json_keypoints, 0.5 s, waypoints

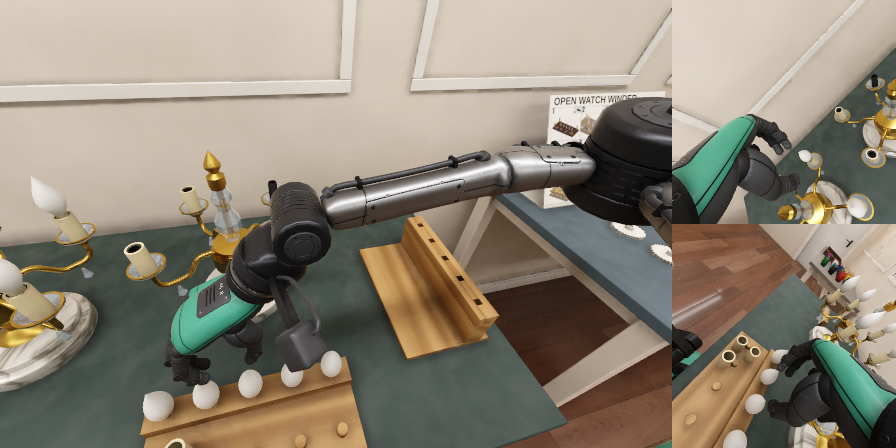R 323 62 169, 0 0 -100, -5 100 0, 41, tips 15 19 124, 24 75 125, 6 75 125, -10 40 66, -22 39 60. L 537 327 460, 0 -1 -100, -98 22 0, 35, tips 15 -22 125, 23 -72 126, 7 -72 125, -10 -40 66, -22 -39 59. Base. Head -14 32. Camera 153 -22 522, 73 -21 -65, -25 -97 4
{"right": {"points": [322.9, 62.3, 288.9, 324.8, 31.5, 169.0, 321.7, 92.2, 168.8], "thumb": [15.1, 19.0, 124.5], "index": [23.8, 74.7, 125.5], "middle": [6.3, 74.9, 125.2], "ring": [-9.8, 40.2, 66.3], "little": [-21.6, 38.9, 59.9]}, "left": {"points": [537.0, 327.6, 580.1, 509.8, 332.5, 460.2, 563.2, 320.5, 460.1], "thumb": [15.4, -22.1, 124.7], "index": [23.5, -72.1, 125.6], "middle": [6.5, -71.6, 125.1], "ring": [-10.0, -40.3, 65.7], "little": [-21.7, -38.9, 59.3]}, "base": [0.0, 0.0, 0.000], "head": [-0.250, 0.556]}

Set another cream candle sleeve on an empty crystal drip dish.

{"right": {"points": [280.7, 140.1, 213.9, 291.7, 111.1, 94.0, 271.8, 168.8, 93.8], "thumb": [15.2, 18.7, 124.5], "middle": [6.3, 75.0, 125.2], "ring": [-9.9, 40.1, 66.1], "little": [-20.8, 38.8, 59.5]}, "left": {"points": [537.2, 330.1, 581.7, 510.0, 334.1, 461.9, 562.5, 323.5, 461.6], "thumb": [15.5, -22.7, 124.5], "index": [24.4, -72.2, 125.6], "middle": [6.5, -71.6, 125.0], "ring": [-10.0, -40.2, 65.6], "little": [-21.5, -38.9, 59.3]}, "base": [0.2, 0.2, -0.001], "head": [-0.247, 0.556]}
